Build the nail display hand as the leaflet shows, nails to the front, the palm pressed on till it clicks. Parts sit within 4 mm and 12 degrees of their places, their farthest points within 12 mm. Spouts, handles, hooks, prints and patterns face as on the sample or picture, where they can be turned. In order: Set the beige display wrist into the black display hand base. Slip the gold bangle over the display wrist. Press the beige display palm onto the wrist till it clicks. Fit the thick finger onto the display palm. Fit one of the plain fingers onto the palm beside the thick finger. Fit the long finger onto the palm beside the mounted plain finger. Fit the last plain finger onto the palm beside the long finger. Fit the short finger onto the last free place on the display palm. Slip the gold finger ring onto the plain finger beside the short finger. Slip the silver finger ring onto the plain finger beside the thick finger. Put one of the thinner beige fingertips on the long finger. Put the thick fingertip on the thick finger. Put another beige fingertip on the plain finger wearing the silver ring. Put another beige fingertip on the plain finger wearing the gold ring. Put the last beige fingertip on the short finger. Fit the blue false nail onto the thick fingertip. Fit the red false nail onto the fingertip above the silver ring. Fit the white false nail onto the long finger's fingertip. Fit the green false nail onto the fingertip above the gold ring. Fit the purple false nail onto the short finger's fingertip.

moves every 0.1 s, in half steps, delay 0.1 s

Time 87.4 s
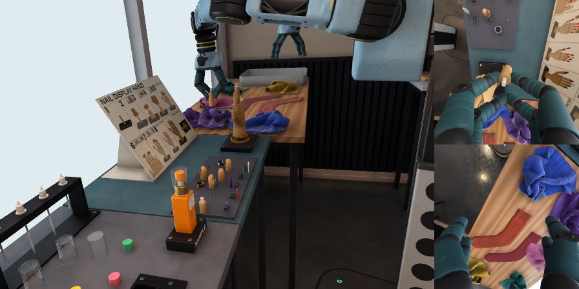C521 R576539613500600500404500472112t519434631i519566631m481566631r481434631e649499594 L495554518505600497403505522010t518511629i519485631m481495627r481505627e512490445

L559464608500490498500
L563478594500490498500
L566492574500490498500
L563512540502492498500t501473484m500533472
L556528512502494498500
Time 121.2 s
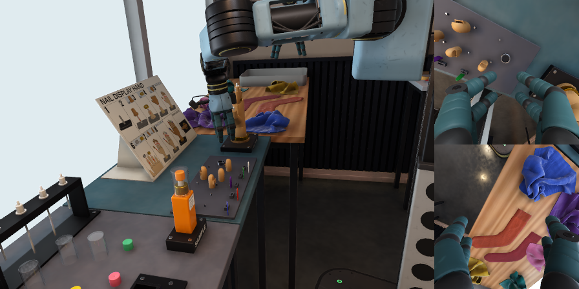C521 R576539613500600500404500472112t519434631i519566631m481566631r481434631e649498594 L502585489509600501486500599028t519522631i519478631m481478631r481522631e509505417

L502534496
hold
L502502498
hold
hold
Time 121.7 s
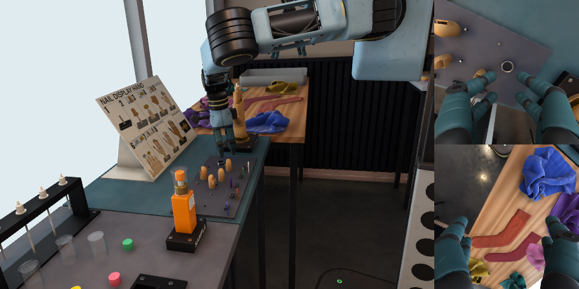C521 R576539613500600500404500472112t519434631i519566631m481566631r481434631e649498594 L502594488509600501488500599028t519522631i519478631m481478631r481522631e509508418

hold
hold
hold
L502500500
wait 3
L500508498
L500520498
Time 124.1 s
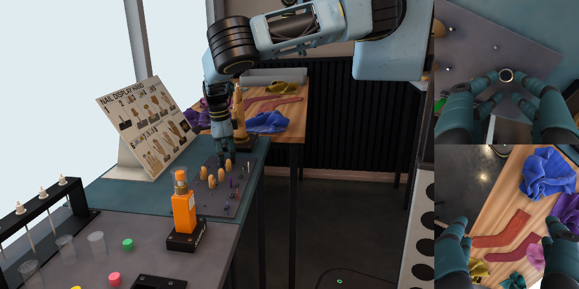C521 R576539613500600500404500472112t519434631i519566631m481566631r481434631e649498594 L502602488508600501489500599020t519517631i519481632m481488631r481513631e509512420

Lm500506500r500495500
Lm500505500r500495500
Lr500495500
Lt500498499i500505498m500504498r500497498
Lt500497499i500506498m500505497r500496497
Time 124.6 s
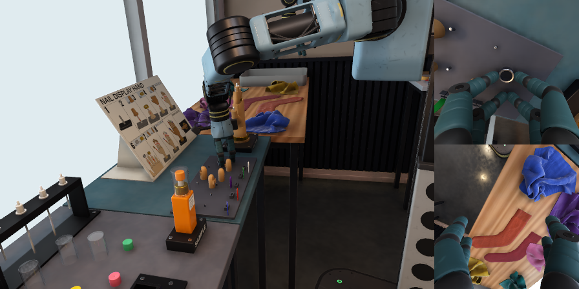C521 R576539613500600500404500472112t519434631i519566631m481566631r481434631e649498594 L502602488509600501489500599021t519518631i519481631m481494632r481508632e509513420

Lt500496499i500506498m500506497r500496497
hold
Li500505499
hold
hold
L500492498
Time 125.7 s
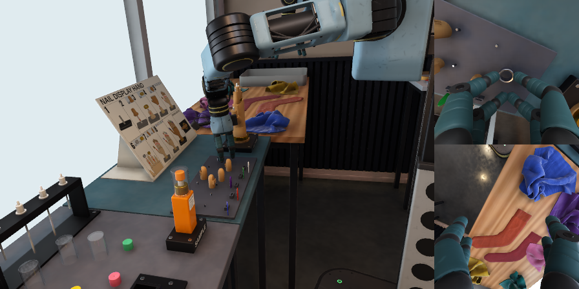C521 R576539613500600500404500472112t519434631i519566631m481566631r481434631e649498594 L502597488509600501490500600019t519517631i519482631m481495631r481508630e509510419

L509388522500550500500
L511386530500564500500
L513392536500574500500e497454534
L517400539500578500500
L517410541500578500500
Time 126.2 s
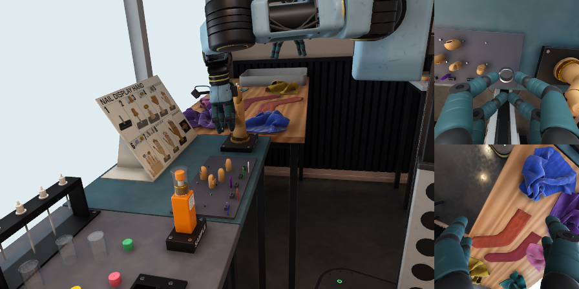C521 R576539613500600500404500472112t519434631i519566631m481566631r481434631e649498594 L503575493508600498527500596019t519517631i519482631m481495631r481508630e508501420

L517418541500578500500
L519424545500578500500
L522430549500578500500
L524438555500578500500
L526446559500576500500
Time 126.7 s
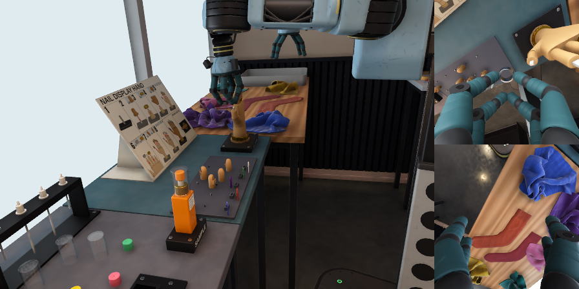C521 R576539613500600500404500472112t519434631i519566631m481566631r481434631e649498594 L507557503505600494576500565019t519517631i519482631m481495631r481508630e509494430

L528458561500566500500
L530472561500554500500
L526488551500534500500
L521498539500520500500
L513502522
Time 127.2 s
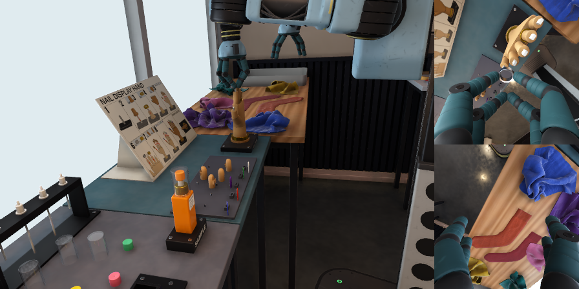C521 R576539613500600500404500472112t519434631i519566631m481566631r481434631e649498594 L513549517502600491597500524019t519517631i519482631m481495631r481508630e511491444

L506502508
hold
hold
hold
hold
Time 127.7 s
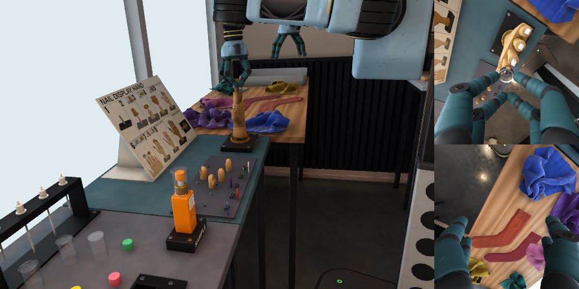C521 R576539613500600500404500472112t519434631i519566631m481566631r481434631e649498594 L514549520502600491598500521019t519517631i519482631m481495631r481508630e512492448

hold
L502500496
L502502496502500502500
L502508496
L502514496
L502520496
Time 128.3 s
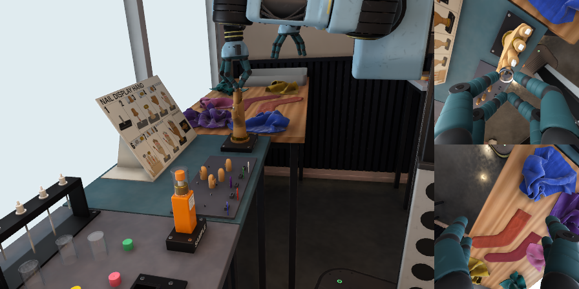C521 R576539613500600500404500472112t519434631i519566631m481566631r481434631e649498594 L514550520501600492598501521019t519517631i519482631m481495631r481508630e512492447

L500522498
L500528498
L500532498
L502540496
L502544496e500516506
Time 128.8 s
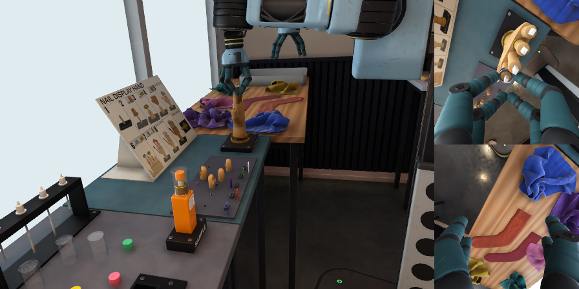C521 R576539613500600500404500472112t519434631i519566631m481566631r481434631e649498594 L514556520501600492598501521019t519517631i519482631m481495631r481508630e512494448

L502542496e502510508
L500534496e502508508
Le500510504
L502508498500500500500
hold
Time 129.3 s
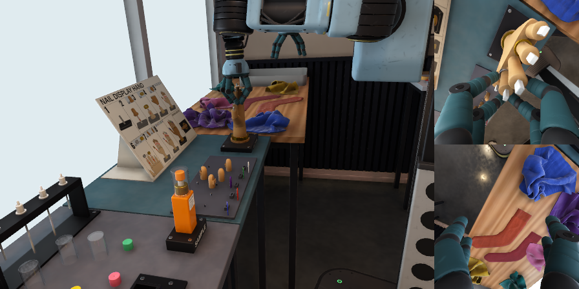C521 R576539613500600500404500472112t519434631i519566631m481566631r481434631e649499594 L514563520501600492598501521019t519517631i519482631m481495631r481508630e512497448

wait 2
Lt500498500i500504499m500503499r500497499
Lt500499500i500501500m500501500r500499500
Lt500501500i500499500m500499500r500501500
Lt500503500i500497500m500497500r500503500
Lt500505500i500495500m500495500r500505500
Lt500508500i500493500m500484500r500512500
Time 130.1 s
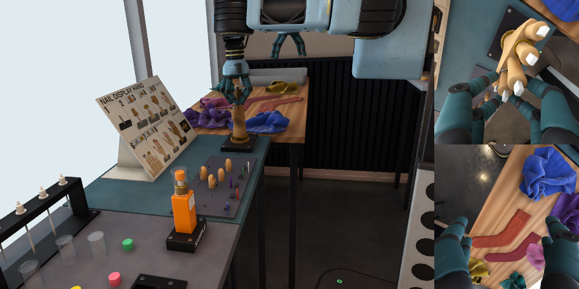C521 R576539613500600500404500472112t519434631i519566631m481566631r481434631e649498594 L514564520501600492598501521023t519519631i519480631m481493631r481510631e512497448

Lt500503500i500497500r500511500
Lt500499500i500501500r500509500
L502496496t500498500i500502500
L500482496
L500466496
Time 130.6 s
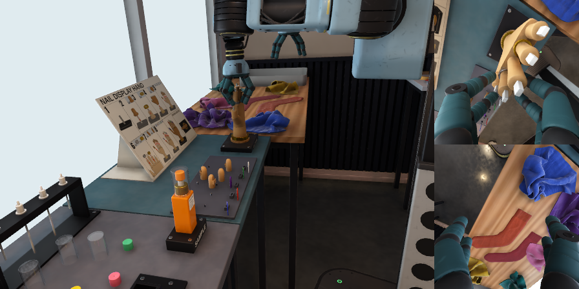C521 R576539613500600500404500472112t519434631i519566631m481566631r481434631e649498594 L514563520501600492598501521029t519522631i519477631m481478631r481522631e512497448

L500448496
L502438496
L502434496
L500438494500494500500
L495450482500478500500
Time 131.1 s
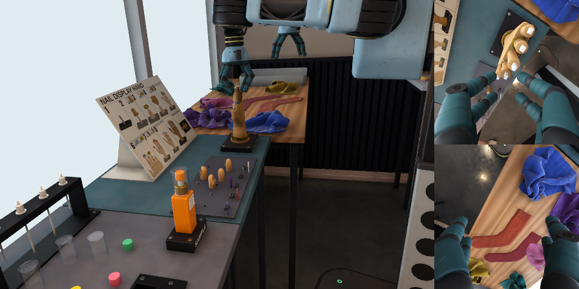C521 R576539613500600500404500472112t519434631i519566631m481566631r481434631e649498594 L515552520501600492598501521029t519522631i519477631m481478631r481522631e512493447

L491466468500460500500
L487486452502440500500
L484504444502426500500
L484516438502418500500
L484524436502416502500e490504438
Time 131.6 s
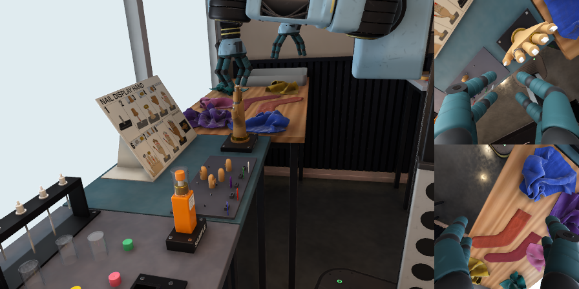C521 R576539613500600500404500472112t519434631i519566631m481566631r481434631e649498594 L512547512503600494583501555029t519522631i519477631m481478631r481522631e510490440

L484528436502416502500e494502434
L484532438500414502500
L484534438500414502500
L484538438500414502500
L484540436500416502500
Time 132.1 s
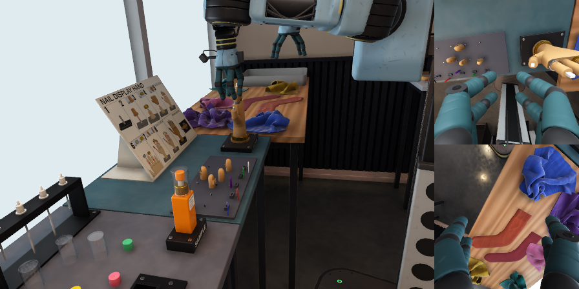C521 R576539613500600500404500472112t519434631i519566631m481566631r481434631e649499594 L508554499504600498533501594029t519522631i519477631m481478631r481522631e509491425

L484542436500416502500
L484544436500416502500
L484546438500416502500
L484546438500414502500
L484548438500414502500e512514448
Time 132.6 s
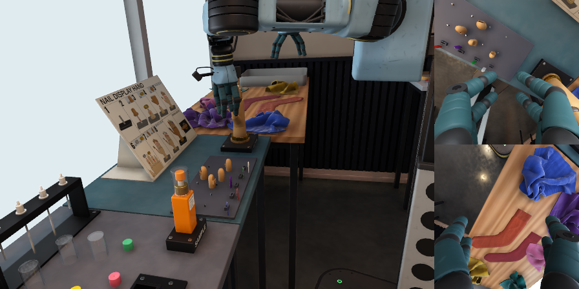C521 R576539613500600500404500472112t519434631i519566631m481566631r481434631e649499594 L505564486503600501471500596029t519522631i519477631m481478631r481522631e510495412

L484552438498414502500e513516452
L484554438498416502500e513512460
L484558438498416502500e513520462
L484560438498416502500e515520462
L486566440498418502500
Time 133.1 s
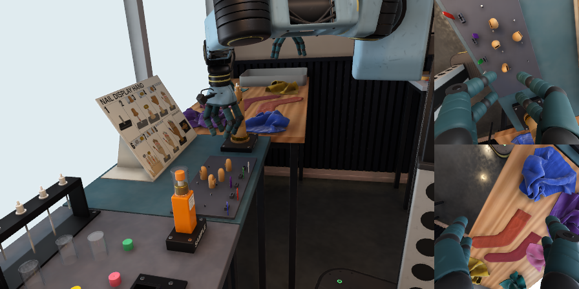C521 R576539613500600500404500472112t519434631i519566631m481566631r481434631e649498594 L501576473501600502419500559029t519522631i519477631m481478631r481522631e513499401

L488568446498426502500
L491562460498444500500
L495550472498464500500
L498530486498482500500
hold
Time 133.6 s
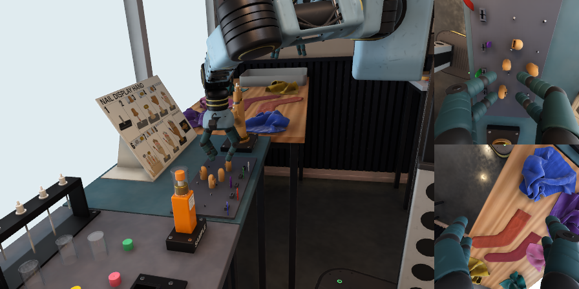C521 R576539613500600500404500472112t519434631i519566631m481566631r481434631e649498594 L498589464500600500402500518029t519522631i519477631m481478631r481522631e515504395

hold
hold
L502508500500506502500
L504518500502512502500
L504526500500512500500
L504528498500508500500
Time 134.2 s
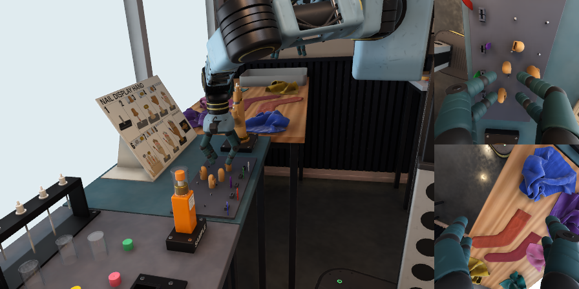C521 R576539613500600500404500472112t519434631i519566631m481566631r481434631e649498594 L498591464500600500402500519029t519522631i519477631m481478631r481522631e515505396

L502530498500504500500
L502532498
L502532498
L502528498
L502520498
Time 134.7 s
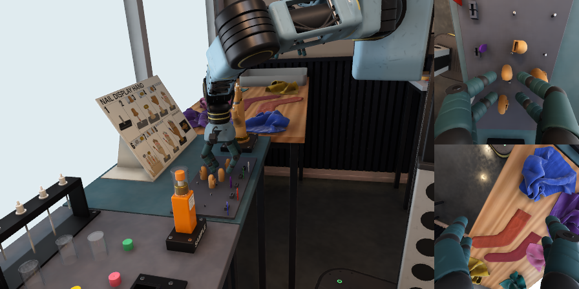C521 R576539613500600500404500472112t519434631i519566631m481566631r481434631e649498594 L499598464500600500403500523029t519522631i519477631m481478631r481522631e514507398

hold
hold
Lt500494500i500506500m500505500r500494500
Lt500490500i500511500r500490500
Lt500495500i500506500m500505500r500495500
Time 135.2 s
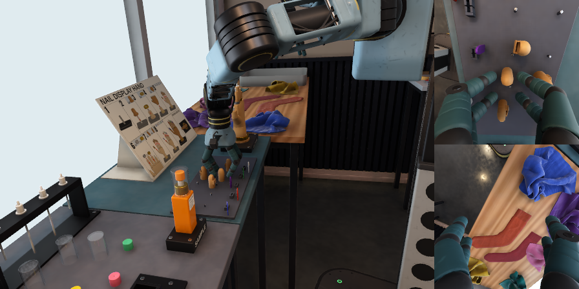C521 R576539613500600500404500472112t519434631i519566631m481566631r481434631e649498594 L499600464500600500403500523027t519521631i519478631m481478631r481521631e514508399

Lt500495500i500506500m500505500r500495500
Lt500501500i500501500m500505500r500497500
Lt500494498i500510496m500508497r500492497
Lt500482492i500528486m500525487r500475487
Lt500472484i500540472m500536474r500464474
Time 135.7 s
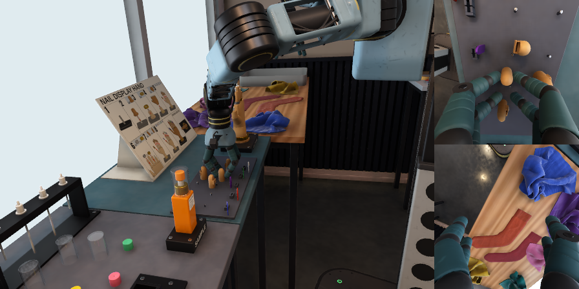C521 R576539613500600500404500472112t519434631i519566631m481566631r481434631e649498594 L499600464500600500403500523014t519515631i519485632m481486631r481512631e514508399

Lt500472484i500540471m500531477r500469477
Lt500474485i500539473m500528480r500472480
Lt500475486m500527481r500473481
hold
Li500538474
Lr500474481
L500496498
L500482500
L502464502500502500500t500476487m500526482r500474482
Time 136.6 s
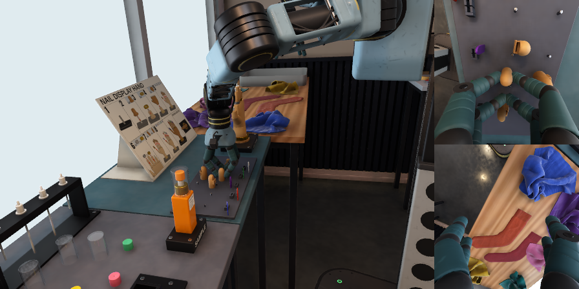C521 R576539613500600500404500472112t519434631i519566631m481566631r481434631e649498594 L499600464500600500403500523010t519513630i519486631m481494627r481504627e514508398

L506438512500510500500e500472494
L511416524500520500500
L517400545500532500500
L522392563500544498500
L526394577500556498500
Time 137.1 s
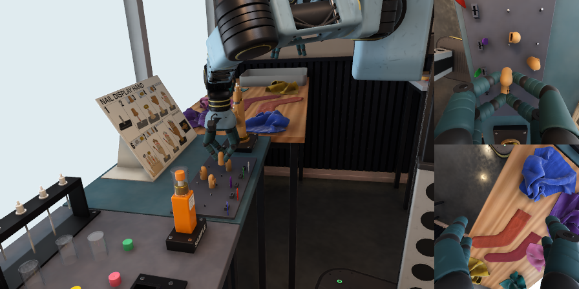C521 R576539613500600500404500472112t519434631i519566631m481566631r481434631e649498594 L500587468499600500405499532010t519513630i519487631m481494627r481504627e514503398

L529398585500562498500
L531404593500566498500
L533408597500570498500
L535412601498572498500e487458594
L537416603500574498500
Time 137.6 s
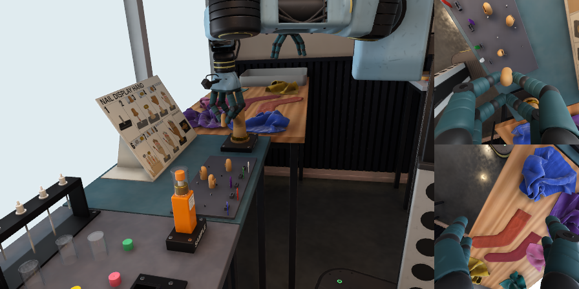C521 R576539613500600500404500472112t519434631i519566631m481566631r481434631e649498594 L506565487501600500429501571010t519513630i519487631m481494627r481504627e510496411

L537420605500576498500
L537426607500578498500
L537430611500580500500
L537440611500580500500
L535454603500574500500
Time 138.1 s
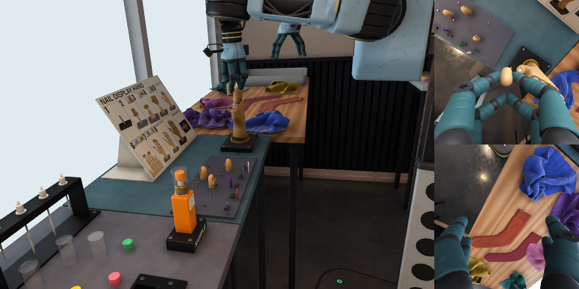C521 R576539613500600500404500472112t519434631i519566631m481566631r481434631e649498594 L513548510501600498480503598010t519513630i519487631m481494627r481504627e510488435

L531472587500564500500
L522494559502546500500
L513510536502528500500
L506514514502514500500
L502508502
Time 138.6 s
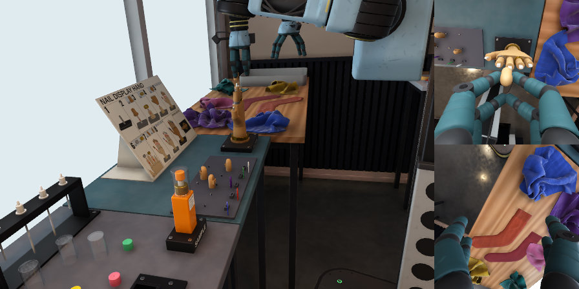C521 R576539613500600500404500472112t519434631i519566631m481566631r481434631e649498594 L519543528501600496523503597010t519513630i519487631m481494627r481504627e515488453

hold
hold
hold
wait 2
L500500494
hold
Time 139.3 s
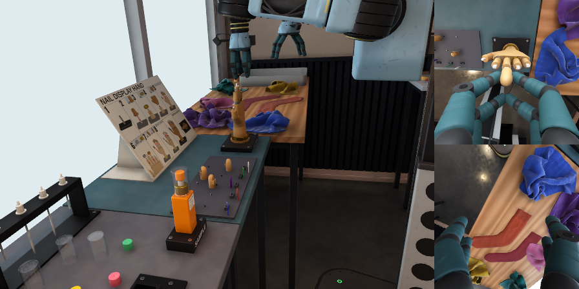C521 R576539613500600500404500472112t519434631i519566631m481566631r481434631e649498594 L520544529501600497526503597010t519513630i519487631m481494627r481504627e515488454

hold
hold
L500500498
L500504498500498500500
L500510496
L502514496500500500500
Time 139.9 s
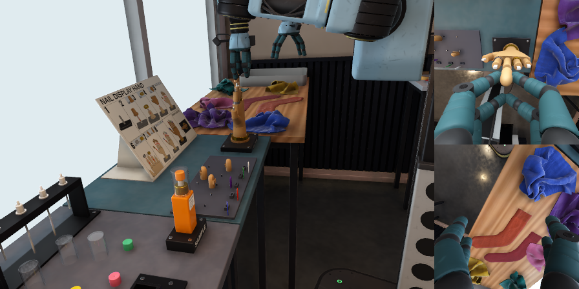C521 R576539613500600500404500472112t519434631i519566631m481566631r481434631e649498594 L519544529501600497525503597010t519513630i519487631m481494627r481504627e515488453

L502518496500504500500
L502518496
L502514496500504500500
hold
hold
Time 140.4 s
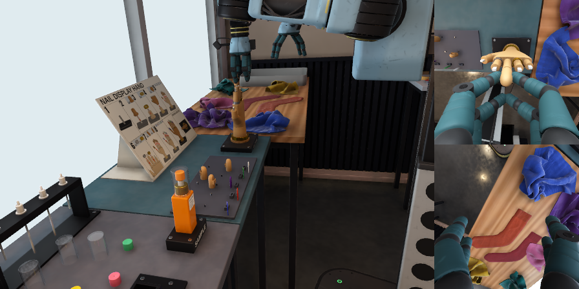C521 R576539613500600500404500472112t519434631i519566631m481566631r481434631e649498594 L519547528500600497527503596010t519513630i519487631m481494627r481504627e515490453

hold
hold
L502506496
L502510496
L500514496
L500514498
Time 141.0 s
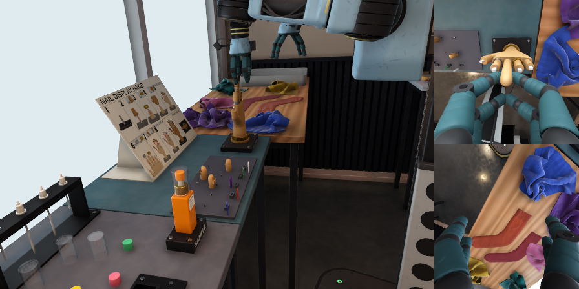C521 R576539613500600500404500472112t519434631i519566631m481566631r481434631e649498594 L519548528500600497527503596010t519513630i519487631m481494627r481504627e515490453

hold
L502512498i500539473r500474481
Li500539472m500527481r500473480
L500512496
hold
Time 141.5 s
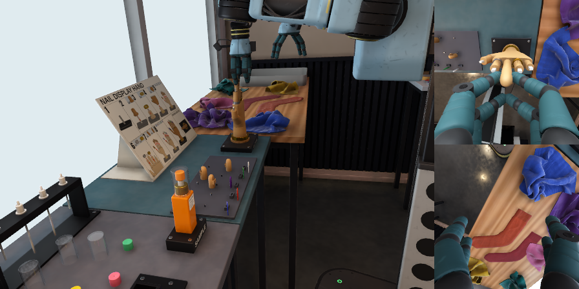C521 R576539613500600500404500472112t519434631i519566631m481566631r481434631e649498594 L519548528500600497527503596010t519513630i519487631m481494627r481504627e515490454

Lt500475487i500540471m500528480
L500506496r500472479
L500502496t500480490i500533480m500523485r500478485
Lt500493497i500512495m500508496r500492496
Lt500501500i500499500m500499500r500501500
Lt500503500i500497500m500497500r500503500
L502502496t500505500i500495500m500496500r500505500
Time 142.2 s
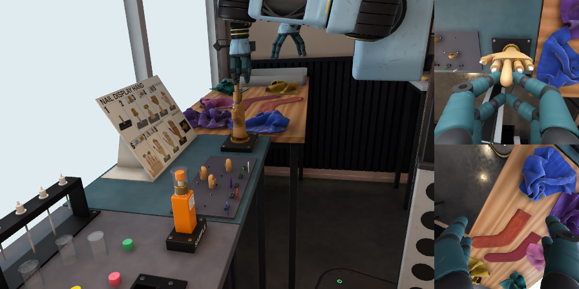C521 R576539613500600500404500472112t519434631i519566631m481566631r481434631e649498594 L519548528500600497527503596012t519514630i519485631m481493628r481505627e515490453

hold
hold
Li500498500m500494502r500507502
L502496498t500501501m500492503r500509503
L502484498t500501501i500499500m500492503r500509503
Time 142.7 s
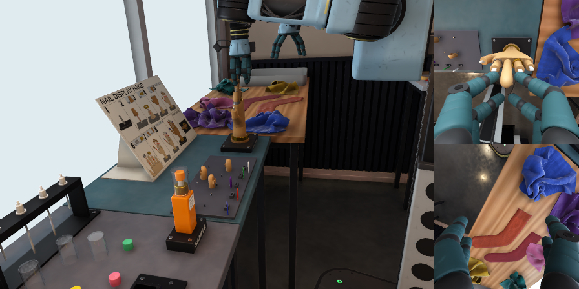C521 R576539613500600500404500472112t519434631i519566631m481566631r481434631e649498594 L519549528500600497527503596022t519519630i519481631m481489628r481511628e515491453

L502468498t500504501i500497500m500492502r500509502
L500452496m500494501
L500442494
L496442488500494500500
L491448480500484500500
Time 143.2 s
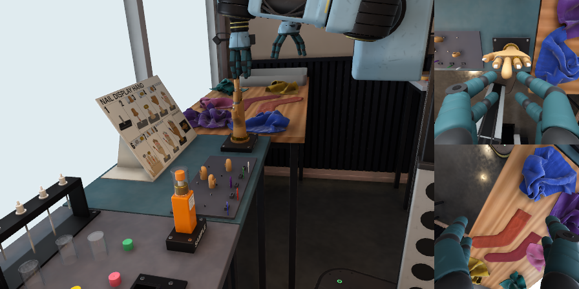C521 R576539613500600500404500472112t519434631i519566631m481566631r481434631e649498594 L519542528500600497527503596029t519523631i519478631m481478631r481522631e515488453

L481470463500468500500m500499500
L468494445500452500500
L460524425500436500500
L451546415500426500500e475510419
L449564410500422500500
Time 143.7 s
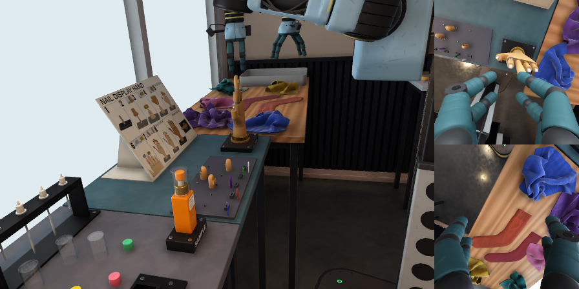C521 R576539613500600500404500472112t519434631i519566631m481566631r481434631e649498594 L515537520501600497502503600029t519523631i519477631m481477631r481522631e513485445

L449574408500420502500
L451580409500420502500
L451584409500420502500
L451588411500422500500
L451590411500422502500
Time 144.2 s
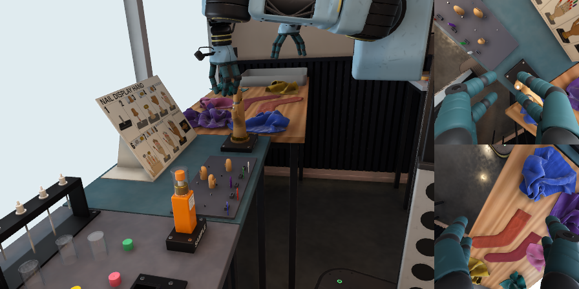C521 R576539613500600500404500472112t519434631i519566631m481566631r481434631e649498594 L503553501501600499445502584029t519523631i519477631m481477631r481522631e509490426

L451590413500424502500
L453590415500424502500
L453592415500426502500
L455592417500428502500
L458588423500432502500e509526462
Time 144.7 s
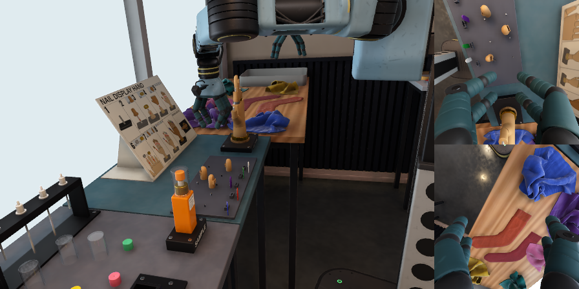C521 R576539613500600500404500472112t519434631i519566631m481566631r481434631e649498594 L493572483501600500408501540029t519523631i519477631m481477631r481522631e510498411

L462578431500440502500
L472560447500454502500
L481542463500468502500
L491522480500482500500
hold
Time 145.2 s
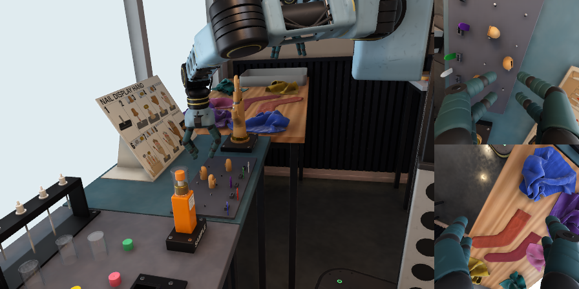C521 R576539613500600500404500472112t519434631i519566631m481566631r481434631e649498594 L485588470500600501400500499029t519523631i519477631m481477631r481522631e512503404

hold
L502498498
hold
L502500498
L502512498498502502500
L502526498
L502538500
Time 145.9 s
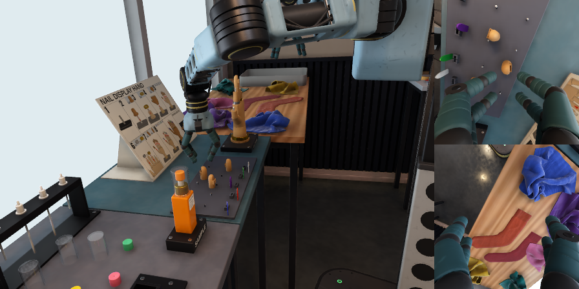C521 R576539613500600500404500472112t519434631i519566631m481566631r481434631e649498594 L484590469500600500400500496029t519523631i519477631m481477631r481522631e512504404

L502542500
L502542500
L500536498
L502524498
hold
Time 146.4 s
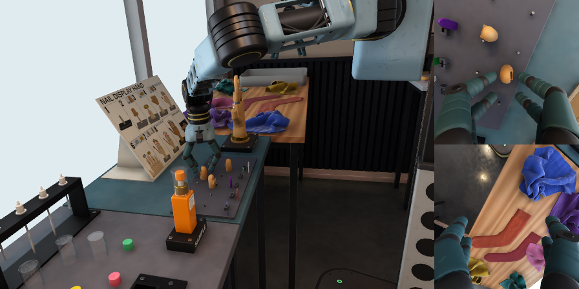C521 R576539613500600500404500472112t519434631i519566631m481566631r481434631e649498594 L484599469500600499400500496029t519523631i519477631m481477631r481522631e511508407

hold
Lt500494500i500505500m500506500r500495500
Lt500490500m500510500r500490500
Lt500495500i500505500m500505500r500496500
Lt500495500i500505500m500505500r500496500
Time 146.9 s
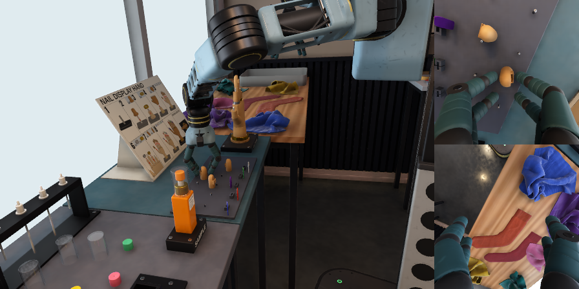C521 R576539613500600500404500472112t519434631i519566631m481566631r481434631e649498594 L484600469500600500400500496021t519518631i519480631m481481631r481519631e511508407

Lt500494498i500508497m500508497r500493497
Lt500481491i500526487m500526487r500474487
Lt500472483i500540473m500538473r500461473
Lt500471482i500542471m500533475r500467475
Lt500473484i500541472m500529478r500471478
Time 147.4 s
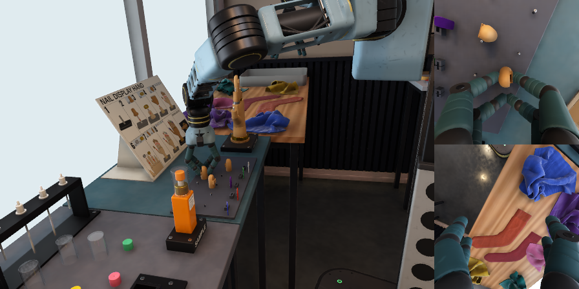C521 R576539613500600500404500472112t519434631i519566631m481566631r481434631e649498594 L484600469500600500400500496013t519513630i519483630m481495627r481505627e511508407

Lt500474485r500471479
hold
Lt500476487i500538475m500526481r500474481
Lt500481491i500531482m500519488r500481488
Lt500487495i500523489m500512494r500489494
Lt500489496i500521491m500509496r500491496
hold
Li500520491
